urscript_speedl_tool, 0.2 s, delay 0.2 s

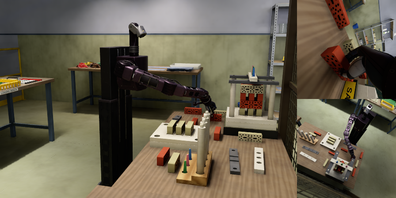R 440 547 2017, 41 90 -12, 27 0 96, 25, tips 13 21 104, 20 58 106, 5 58 105, -8 34 54, -18 33 49. Base. Camera 586, 0 21 98, 100 0 0

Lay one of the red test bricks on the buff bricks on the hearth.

speedl(in_tool([-0.044, -0.014, -0.094, 0.00, 0.00, 0.00]), a=5)
rq_move(225)
set_thumb([0.000, 0.000, 0.000])
set_index([0.000, 0.000, 0.000])
set_middle([0.000, -0.001, 0.005])
set_ring([0.000, 0.000, -0.007])
set_little([-0.002, 0.000, -0.006])
set_base([0.000, 0.000, 0.00])
